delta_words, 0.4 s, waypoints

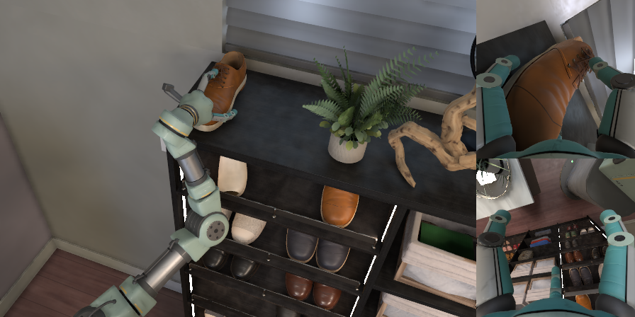R 105 893 213, 0 100 0, -41 0 91, 142, tips 0 -82 147, 71 41 147, -71 41 147. L -50 788 1041, 36 26 90, 7 -96 26, 123, tips 0 66 147, 60 -34 147, -64 -36 148. Camera 2396, 2 70 71, 100 -3 0

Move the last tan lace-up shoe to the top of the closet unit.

R near 1 tipaway 0 L left 2 up 6 near 8 tipaway 0 open 5t500506500i502498499m502501499
